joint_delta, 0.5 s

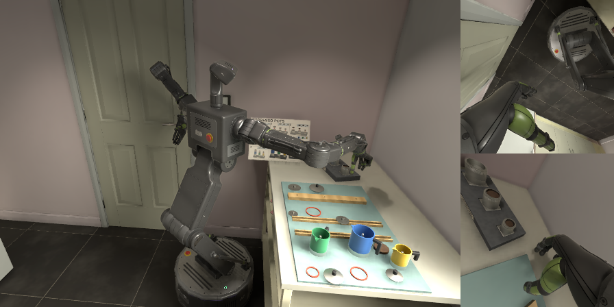R joints 46 85 -46 82 83 -52 6, 479 -574 136, 1 0 -100, 99 -15 1, 66, tips 15 6 125, 24 87 126, 6 87 125, -10 41 66, -21 39 60. L joints 16 133 -61 138 116 -70 31, 25 379 162, -88 -37 -30, -21 -25 94, 96, tips 15 12 123, 21 -106 124, 4 -106 125, -13 -107 122, -28 -104 102. Torso joints 457. Base. Camera -857 -976 785, 64 64 -42, 71 -70 2

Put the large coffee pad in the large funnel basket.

R443620429385871552090501t500500500i500500500m500500500r500500500l500500500 B500500500
